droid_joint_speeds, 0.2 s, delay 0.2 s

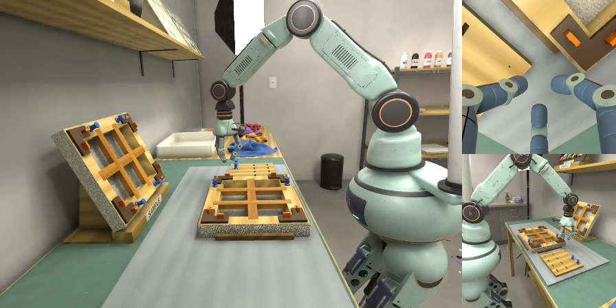R joints 19 31 94 4 48 -36, 493 -169 114, 0 1 -100, 97 25 0, 28, tips 0 -22 146, 19 11 147, -19 11 147. Torso joints 288. Base. Camera 417 848 398, 5 -97 -26, -100 -5 -4

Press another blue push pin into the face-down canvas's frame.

[0.38, 0.22, -0.17, 0.05, -0.02, -0.02, 0.80, 0.000, 0.000, 0.000, 0.000, 0.000, 0.000, 0.000, 0.000, 0.000, 0.000, 0.000, 0.000, 0.00]
